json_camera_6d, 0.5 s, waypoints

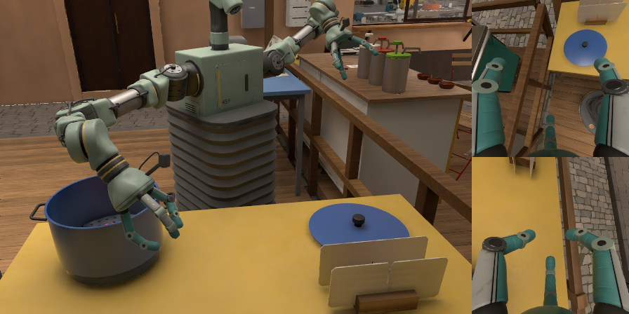R -136 151 760, 63 77 8, -37 39 -84, 56, tips 0 -36 146, 32 18 147, -31 18 147. L 401 -318 1317, 38 89 -23, -77 17 -62, 142, tips 0 82 147, 71 -41 147, -71 -41 147. Base. Camera 694, -3 -91 -41
{"right": {"position": [-0.136, 0.151, 0.760], "rotation": [0.680, -0.504, -0.532, -0.369, 0.391, -0.843], "gripper": 0.056, "thumb": [0.000, -0.036, 0.146], "index": [0.032, 0.018, 0.147], "middle": [-0.031, 0.018, 0.147]}, "left": {"position": [0.401, -0.318, 1.317], "rotation": [0.516, -0.414, -0.750, -0.766, 0.167, -0.620], "gripper": 0.142, "thumb": [0.000, 0.082, 0.147], "index": [0.071, -0.041, 0.147], "middle": [-0.071, -0.041, 0.147]}, "base": [0.000, 0.000, 0.000]}

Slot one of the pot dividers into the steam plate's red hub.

{"right": {"position": [-0.136, 0.150, 0.761], "rotation": [0.680, -0.505, -0.531, -0.370, 0.389, -0.844], "gripper": 0.056, "thumb": [0.000, -0.035, 0.146], "index": [0.032, 0.018, 0.147], "middle": [-0.031, 0.018, 0.147]}, "left": {"position": [0.401, -0.318, 1.318], "rotation": [0.516, -0.414, -0.750, -0.766, 0.167, -0.620], "gripper": 0.142, "thumb": [0.000, 0.082, 0.147], "index": [0.071, -0.041, 0.147], "middle": [-0.071, -0.041, 0.147]}, "base": [0.023, 0.005, 0.287]}
